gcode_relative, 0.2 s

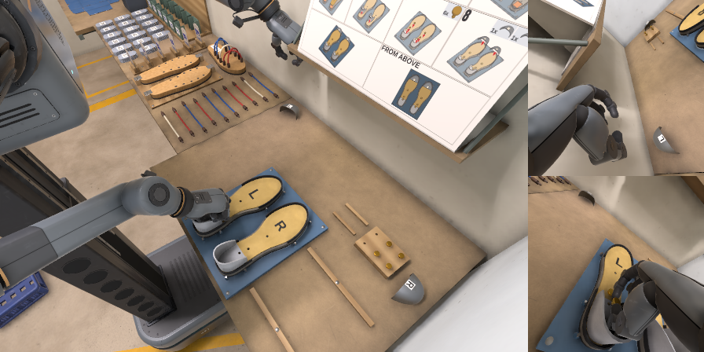R 242 -188 898, 0 0 -100, 100 -8 0, 1, tips 17 32 107, 25 56 109, 6 44 67, -13 41 60. L 653 79 1057, 21 5 -98, -37 93 -3, 12, tips 17 -26 107, 26 -66 109, 6 -44 75, -13 -40 66. Base. Camera 199 -577 1529, 27 54 -79, 86 -51 -6

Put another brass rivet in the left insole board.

T1 G91 G1 X0.7 Y0.4 Z-3.5 A0.0 B0.0 C0.0 S0.0
T2 G91 G1 X0.0 Y0.0 Z0.0 A0.0 B0.0 C0.0 S12.4
